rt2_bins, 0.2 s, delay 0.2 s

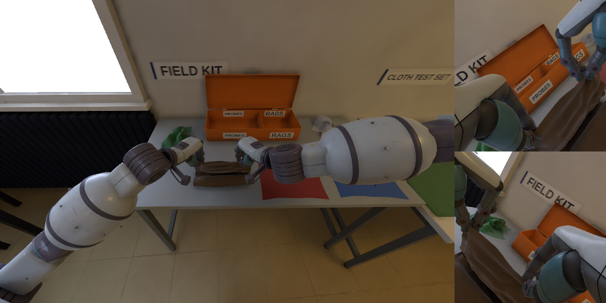R 627 -60 965, 30 14 -94, 87 37 33, 0, tips 24 55 151, 30 71 154, 6 66 152. L 625 111 964, 31 -13 -94, -87 37 -34, 0, tips 19 -49 154, 27 -62 155, 5 -61 155. Base. Head 0 45. Camera 195 0 1449, 71 0 -71, 0 -100 0

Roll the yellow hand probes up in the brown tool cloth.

0 128 128 128 128 128 128 255 128 128 128 128 128 128 128 128 128 128 128 128 128 128 128 255 128 128 128 128 128 128 128 128 128 128 128 128 128 128
